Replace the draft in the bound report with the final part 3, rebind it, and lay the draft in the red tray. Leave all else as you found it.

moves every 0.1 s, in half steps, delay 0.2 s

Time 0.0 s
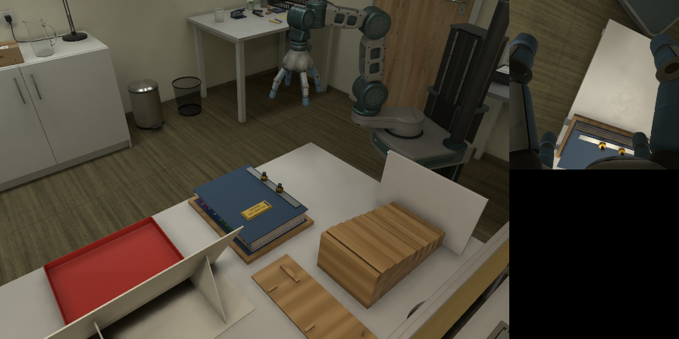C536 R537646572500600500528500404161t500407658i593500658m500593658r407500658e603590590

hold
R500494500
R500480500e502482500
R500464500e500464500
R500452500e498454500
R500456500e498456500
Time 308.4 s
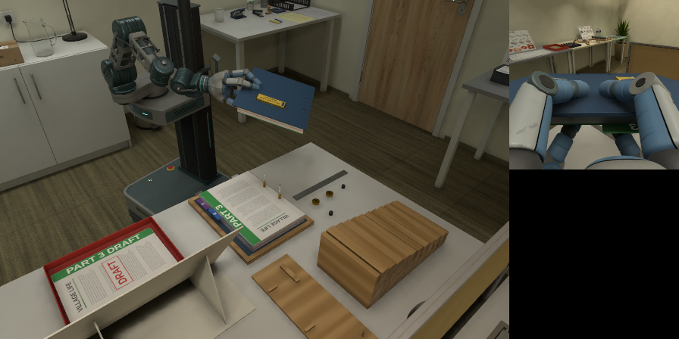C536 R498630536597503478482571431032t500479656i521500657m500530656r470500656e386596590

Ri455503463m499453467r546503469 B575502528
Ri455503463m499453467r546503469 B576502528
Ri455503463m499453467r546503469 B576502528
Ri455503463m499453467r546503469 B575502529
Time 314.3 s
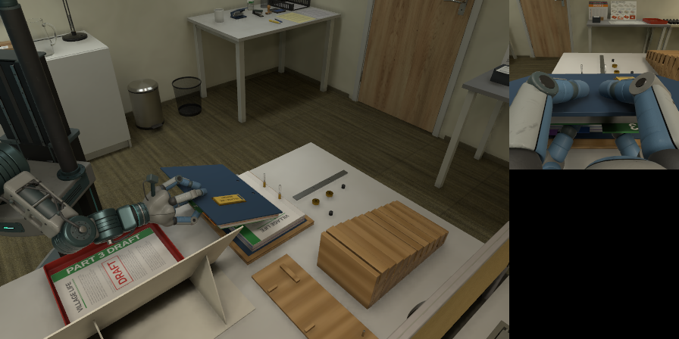C536 R458670450578514561536570438032t500478656i521500657m500530656r470500656e357620413

Ri455504462m499453466r545504469
R498494498505500495500i455504462m499453466r545504469
Ri455504462m499453466r545504469
Ri455504463m499453467r545504470
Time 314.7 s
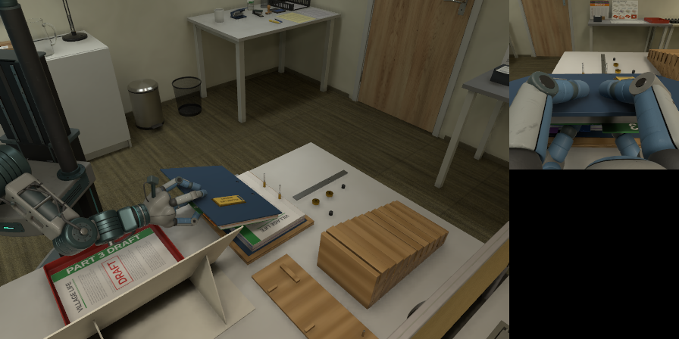C536 R458670450578514561536569438032t500478656i521500657m500530656r470500656e357620413

Ri455504463m499453467r545504470
Ri455504462m499453466r545504469
Ri455504462m499453466r545504469
R498494498i455504462m499453466r545504469
Ri455504463m499453467r545504470
Ri455504463m499453467r545504470
Ri455504463m499453467r545504470
Ri455504462m499453466r545504469
R500494502i455504462m499453466r545504469
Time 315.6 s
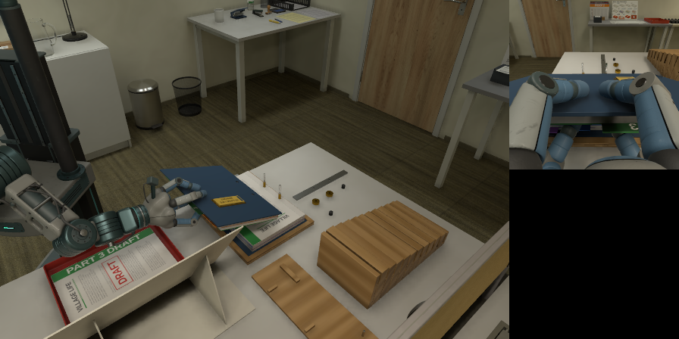C536 R458670450578514561536570438032t500478656i521500657m500530656r470500656e358621412

R505496507505500493500i455504463m499453467r545504470
R515500513508500490500i455504463m499453467r545504470
R527504523512500488500i455504463m499453467r545504470
R539510531513500483500i455504463m499453467r545504470
R546510536515500481500i455504462m499453466r545504469
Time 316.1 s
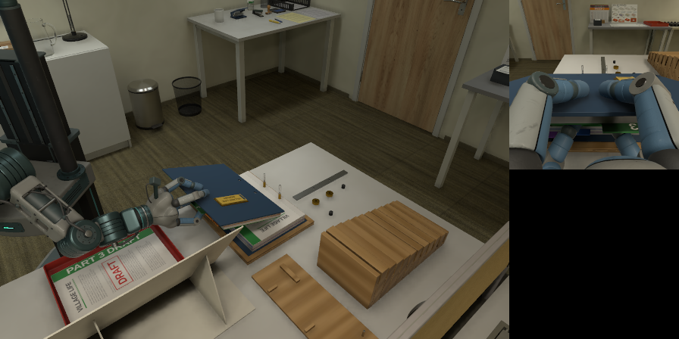C536 R460671452578511562538570440032t500478656i521500657m500530656r470500656e359623413

R543510534515502481500i455504463m499453467r545505470
R538506529511502484500i455504463m499453467r545505470
R529504525509502486500i455504463m499453467r545505470
R527500521508500488500i455504463m499453467r545505470
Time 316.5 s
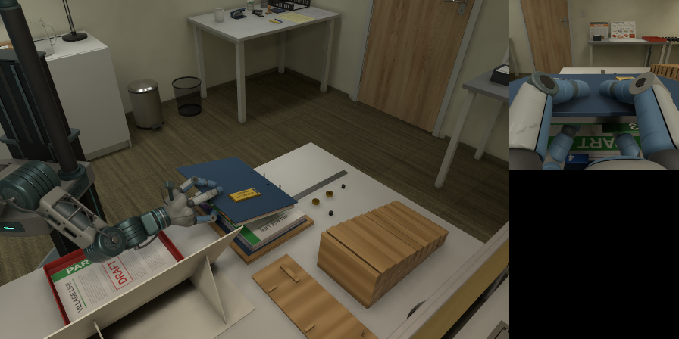C536 R470674459579499562544571445032t500478656i521500657m500530656r470500656e369633416

R522500520508500490500i455504463m499453467r545505470
R520500519508500490500i455504463m499453467r545505470
R518502517i455504463m499453467r545505470
R512502510506502491500i455504463m499453467r545505470
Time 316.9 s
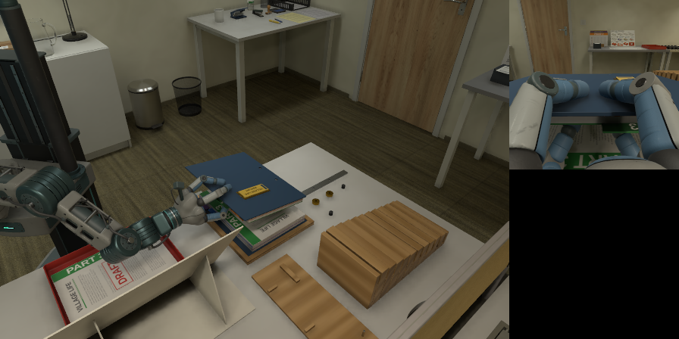C536 R475675463578493562547571447032t500478656i521500657m500530656r470500656e374640419

R505504507t500526484i455504463m499453467r545505470e503518506
R501506504i455504463m499453467r545505470
R500506500i455504463m499453467r545505470
R500506500i455504462m499453467r545505470
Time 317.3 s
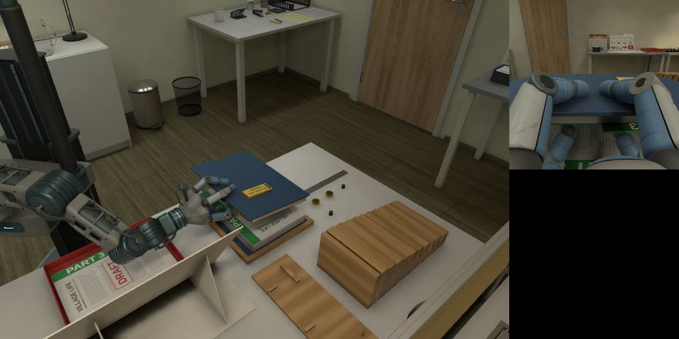C536 R478678465579491561548570448033t500478656i521500657m500530656r470500656e377644421

R498506500i455504462m499453467r545505470
R496506503i455504462m499453467r545505470
R498508502i455504462m499453467r545505470
R498506500i455504462m499453467r545505470
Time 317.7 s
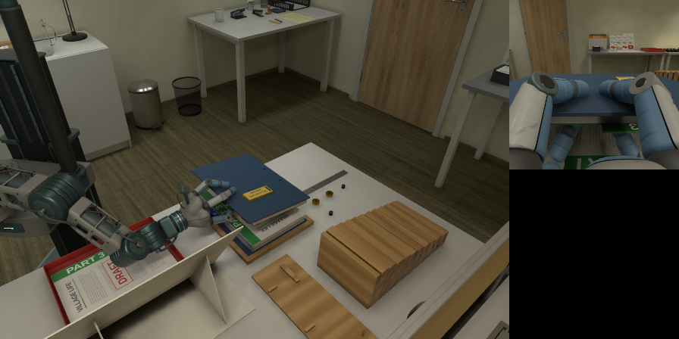C536 R478681465579491561549570448033t500478656i521500657m500530656r470500656e378647421

R498506500i455504462m499453467r545505470
R498506500i455504462m499453467r545505470
R498508502i455504462m499453467r545505470
R498508502i455504462m499453467r545505470
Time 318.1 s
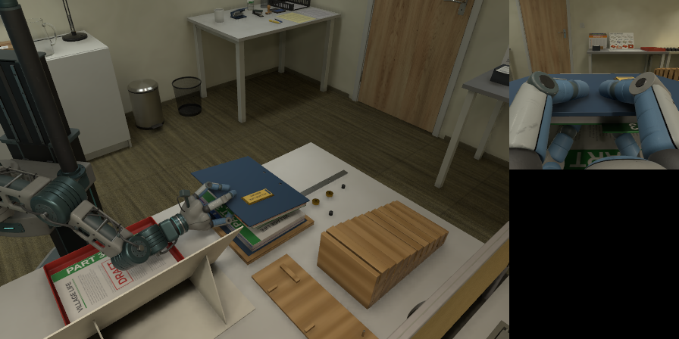C536 R478683465579491561549570448033t500478656i521500657m500530656r470500656e378649421

R498506502i455504462m499453467r545505470
R500504502i455504462m499453467r545505470
R500500502i455504462m499453467r545505470e496508501
Ri455504462m499453467r545505470e494504501
